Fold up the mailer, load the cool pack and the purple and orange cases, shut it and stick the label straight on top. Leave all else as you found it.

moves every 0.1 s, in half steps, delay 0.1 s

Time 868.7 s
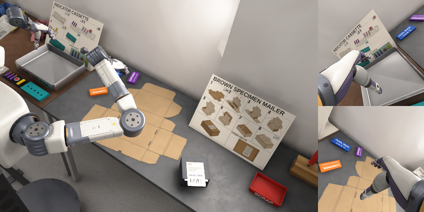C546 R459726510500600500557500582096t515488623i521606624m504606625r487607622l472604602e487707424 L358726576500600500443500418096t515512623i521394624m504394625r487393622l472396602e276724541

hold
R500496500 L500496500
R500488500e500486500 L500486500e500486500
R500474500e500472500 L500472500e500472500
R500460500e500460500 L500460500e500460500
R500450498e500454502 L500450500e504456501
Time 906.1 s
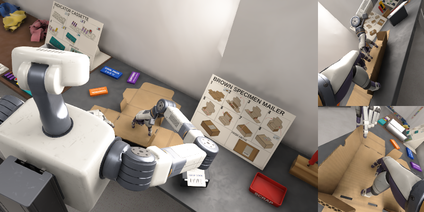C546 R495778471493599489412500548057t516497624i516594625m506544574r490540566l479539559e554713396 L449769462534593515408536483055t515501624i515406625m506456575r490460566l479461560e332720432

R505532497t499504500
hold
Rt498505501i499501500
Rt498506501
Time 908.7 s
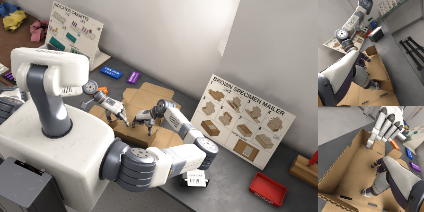C546 R495778471493599489412499548057t517496624i516593626m506544568r490541560l479540555e554713396 L469762467525595479411531533056t514503624i515406625m506456575r490460566l479461560e361717461

Rt499513501i500492501r500501497 L519524466488500505500t500496500
Rt498510501i499494501m500500498l500501498 L512522468491500502500e507508496
Rt498508501i499496501r500500499l501500500 L501504496498498500500t501498500
Rt498507501i499497500m500500501r500500501l501499501 L489474536507498496500t501499500
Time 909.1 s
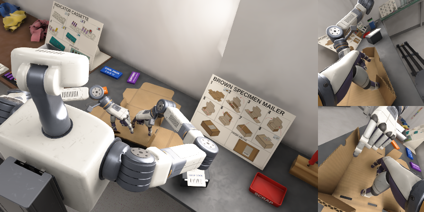C546 R495778471494599489412500548057t517497624i516593625m506544565r490542558l478541552e554713396 L473766459521593471410530531053t513499624i515406625m506456575r490460566l479461560e365719461

Rt498506501m500500503r500499503l501499503 L470452563518500492500t502500500
Rt498505501i499498500m500500504r500499504l500499503 L450444560525500490500t502502500
Ri499499501m500500504l500499503 L442438541523500491500t501502500
Rm500500503r500500503 L444426525516500492500t500502500
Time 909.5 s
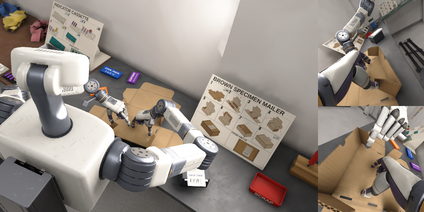C546 R495778471494599489412500547058t517496624i516593625m506544567r490541560l479540555e554713396 L468758467525595481411531534052t515498624i515406625m506456575r490460566l479461560e359714462

Rt498505500i499500500m500500503l500500502 L464440514509500496500
Rt499507501i500498500 L484470508t500501500
Rt499511501i500493500m500499500l501500500
Rt499512502i500492501m500500497r499500497l500500498
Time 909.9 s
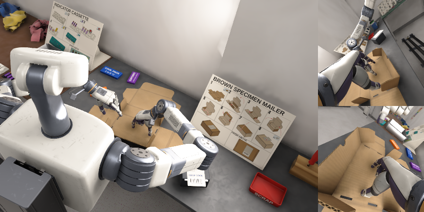C546 R495778471494599489412499548058t516496624i516593626m506544571r490541563l478540557e554713396 L460746470529595490412531536054t515500624i515406625m506456575r490460566l479461560e349708461

Rt499510501i500494501
Rt498508501i499496501m500500497l500500498 L503504505
Rt498507501i499497501m500500499
Rt498506501i499498500l501500500 L503506505
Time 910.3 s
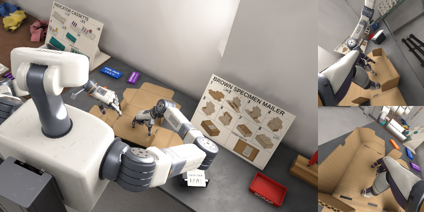C546 R495778471494599489412499548057t517496624i516593626m506544568r490541560l478540555e554713396 L460746470529595489412531536054t515501624i515406625m506456575r490460566l479461560e349708461

Rm500500502r500500501
Rt499510501i500494500m500500501
Rm500500499r500501499l500501499
Rt499509501i500496501
Rt498507501i499497501m500500499
Rt498506501i499498501m500500501r500500501l501499501 L506504516501500502500
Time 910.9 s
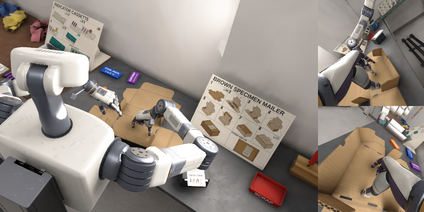C546 R495778471494599489412500548057t517496624i516593625m506544568r490542560l478541554e554713396 L460747470529595489412531536054t515501624i515406625m506456575r490460566l479461560e349708461

Rt498505501i499499500m500500502r500499502l501499502 L516504560503500511500
Rt499506501m500500503r500499503 L528504604507498522500e568482548
Rt499510501i500494500m500500501r500500501 L536502629509496529500e589474557
Ri500494501m500500498r500501498l500501499 L537502633509496529500e597468555
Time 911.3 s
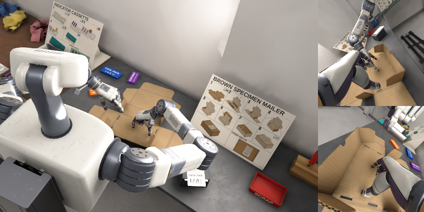C546 R495778471494599489412500548057t516496624i515593625m506544569r490541562l479540556e554713396 L462747480522597492410523536054t515501624i515406625m506456575r490460566l479461560e356707465

Rt499509501i500495501l500501498 L535504632509496529500
Rt498508501i499497501 L532504619510498527500
Rt498506501m500500501r500500501l501500500 L520504575
Ri499498500l501499501 L510502533504498507500
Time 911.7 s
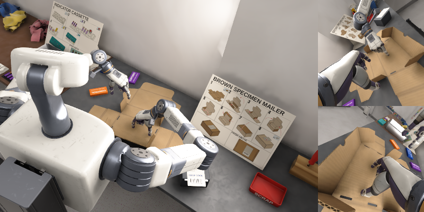C546 R495778471494599489412500548057t517496624i516593626m506544568r490542560l478541554e554713396 L467747505503600498406503535054t515501624i515406625m506456575r490460566l479461560e376701475

Rt498508501i499496500
Rt499511501i500493501m500500499r500500499 L501504504
Rt499510501m500500498r500500498l500501499
Rt499509501i500496501
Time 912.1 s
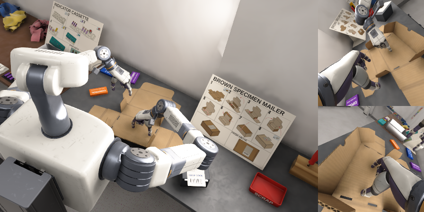C546 R495778471494599489412500547057t516496624i516593625m506544569r490541561l479540555e554713396 L468747509500600500406500534054t515501624i515406625m506456575r490460566l479461560e380699476

Rt498508501
Rt498510501i499494500 L501506504
Ri499493500l500500499
Rm500501499r500501499
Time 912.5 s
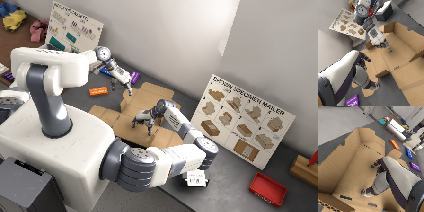C546 R495778471494599489412500548057t517496624i516593626m506544567r490541559l479541554e554713396 L468747509500600500406500534054t515501624i515406625m506456575r490460566l479461560e379699476

Rt499509501i500495501
Rt499508501i500496501
Rt498506501i499498501m500499501r500499501l501500501 Lt500498500i501500500m500502499r500502500l501502500
Rm500499503r500499502l501499502 L503504505t501493500i506505500m500502503r500501505l501500504
Rt498505501i499499500m500499504r500499503l501499503 Lm499498507r499499507l500499506
Rt498507501i499497500r500499503 Li504505500m499498507r498499507l499500506
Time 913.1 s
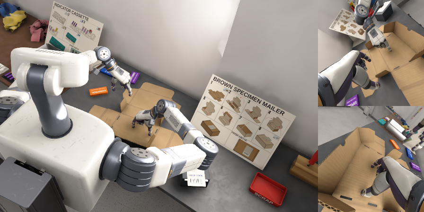C546 R495778471493599489412499548057t516496624i516593626m506544568r490541560l479540555e554713396 L468747509500600500406500534048t516497624i518409625m506458576r490461569l479461562e379700476

Rt499512501i500492500m500501500r499500500l500501500 Li501503500m499497507r498498507l499499506
Rm500500497r500501497l500500498 Lm500496507r499498507l499498506
Rt499511501i500494501r500500497 Lm500496507r500497507l499498506
Rt499509501i500496501m500500497r500501498l500500498 Lm500496507r500497507l499498506
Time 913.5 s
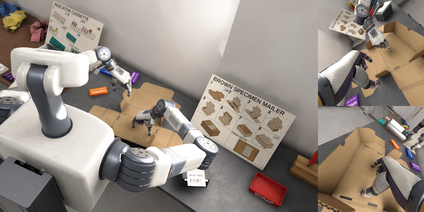C546 R495778471494599489412500548058t517496624i516593625m506544568r490541560l479540555e554713396 L468747509500600500406500534046t516494624i521413625m505454586r488459578l478460570e379700476

Rt498507501i499497501m500500499 Lm500495507r500496507l499497506
Ri499498501m500500501r500500501l500500501 Lm500495507r500496507l499496506
Rt498505501i499498500m500500503r500499503 Lm500494507r500495507l500496506
Ri499499500m500500504l501499503 Lm500494507r500495507l500495506
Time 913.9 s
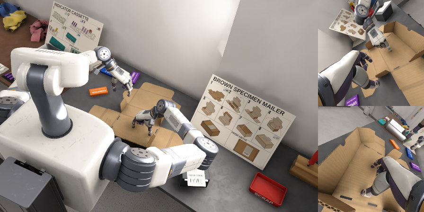C546 R495778471494599489412499548057t517497624i516593626m506544567r490541560l478540554e554713396 L468747509500600500406500534048t516494624i521413625m505448594r488454587l476456577e379700476

Rt499509501i500494500m500500502l501500501 Lm500493506r500494507l500495505
Rt499511501m500500499r500501499l500501499 Lm500493506r500494506l500495505
Rt499510501m500500497r500501498l500501498 Lm500492506r500493506l500494505
Rt498508501i499496501 Lm500492505r500493506l500494505
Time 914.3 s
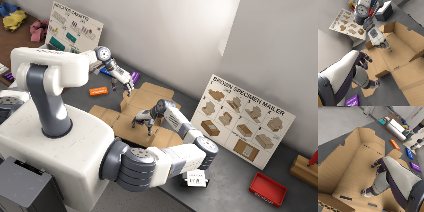C546 R495778471494599489412500548057t517496624i516593625m506544569r490541561l479540555e554713396 L468747509500600500406500534052t516494624i521413625m505440603r488447595l477450584e379700476

Rt498507501i499497501m500500499 Lm500491505r500492506l500493504
Rt498506501i499498501m500500502r500499501l500500501 Lm499491505r500492505l500494504
Ri499499500m500500503r500499502l500499502 Lm499491504r500491505l500495503
Rt499507501i500497500 Lm500490504r500491504l500497503
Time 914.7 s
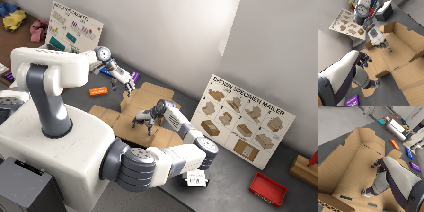C546 R495778471494599489412499548057t516496624i516593626m506544568r490541560l478540555e554713396 L468747509500600500406500534058t516493624i521413625m505429609r488438603l476442590e379700476

Rt499511501i500493500m501500500l501500500 Lm500490503r500491504l500498503
Rm500500497r500501498l501501498 L503502505m500492503r500493503l500498503
Rt498508501i499496501 L501508504m500495503r500495503l500498503
Rt498507501i499497501m500500499l500500499 L501528504m500496503r500496503l500498502
